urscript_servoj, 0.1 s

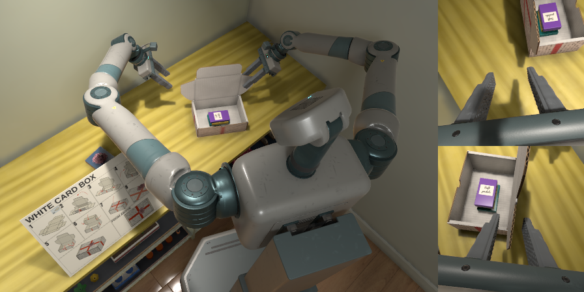R joints 82 42 -105 83 121 -47 -60, 676 -157 164, 4 60 -80, 100 -10 -3, 40. L joints 78 28 -94 51 124 -67 -82, 759 159 162, -5 -57 -82, -100 9 0, 56. Torso joints 850. Base. Camera -229 350 1367, 45 -22 -86, -30 -95 8
servoj([1.4384, 0.7290, -1.8242, 1.4514, 2.1095, -0.8168, -1.0504]) # right
rq_move(175) # right
servoj([1.3647, 0.4846, -1.6444, 0.8962, 2.1567, -1.1764, -1.4387]) # left
rq_move(143) # left
set_torso([0.850])
set_base([0.000, 0.000, 0.0000])

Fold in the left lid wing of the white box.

servoj([1.4373, 0.6675, -1.8262, 1.4409, 2.1120, -0.7860, -1.0187]) # right
rq_move(187) # right
servoj([1.3652, 0.4825, -1.6448, 0.8974, 2.1561, -1.1747, -1.4358]) # left
set_base([0.000, 0.000, 0.0001])
